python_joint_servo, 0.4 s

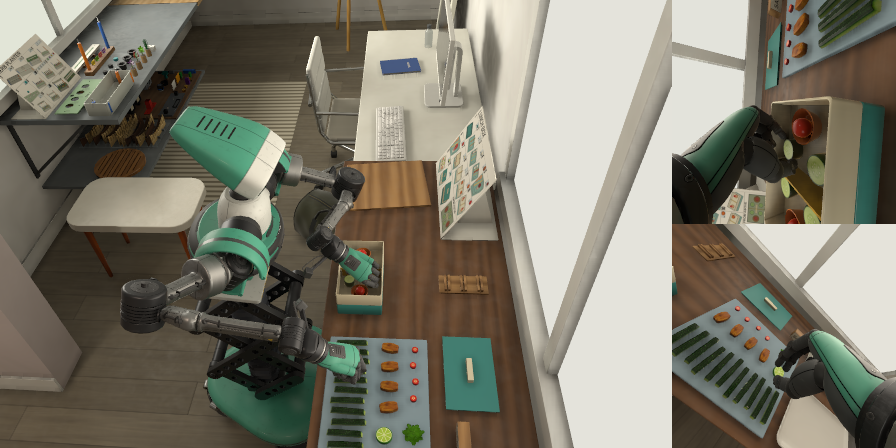R joints 51 131 -48 122 126 -43 -16, 364 -452 1057, 0 0 -100, 98 18 0, 11, tips 15 33 125, 24 60 125, 6 60 125, -10 40 66, -21 39 60. L joints 73 14 -83 122 21 -105 39, 398 -57 937, 36 40 -84, -74 67 0, 22, tips 15 -21 124, 15 -72 125, 7 -43 74, -10 -40 66, -22 -39 60. Torso joints 243. Base. Camera 486 -1142 2214, -12 72 -69, 99 9 -7
right.servo_j([0.898, 2.283, -0.829, 2.128, 2.196, -0.752, -0.275])
right.gripper.move(0.011)
right.move_thumb(0.015, 0.033, 0.125)
right.move_index(0.024, 0.060, 0.125)
right.move_middle(0.006, 0.060, 0.125)
right.move_ring(-0.010, 0.040, 0.066)
right.move_little(-0.021, 0.039, 0.060)
left.servo_j([1.270, 0.245, -1.443, 2.134, 0.367, -1.826, 0.677])
left.gripper.move(0.022)
left.move_thumb(0.015, -0.021, 0.124)
left.move_index(0.015, -0.072, 0.125)
left.move_middle(0.007, -0.043, 0.074)
left.move_ring(-0.010, -0.040, 0.066)
left.move_little(-0.022, -0.039, 0.060)
torso.move(0.243)
base.move(0.000, 0.000, 0.000)

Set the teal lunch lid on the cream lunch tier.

right.servo_j([0.899, 2.284, -0.828, 2.127, 2.198, -0.754, -0.276])
right.gripper.move(0.012)
right.move_little(-0.021, 0.039, 0.059)
left.servo_j([1.367, 0.208, -1.371, 2.144, 0.489, -1.895, 0.673])
left.move_index(0.015, -0.073, 0.125)
left.move_middle(0.007, -0.043, 0.075)
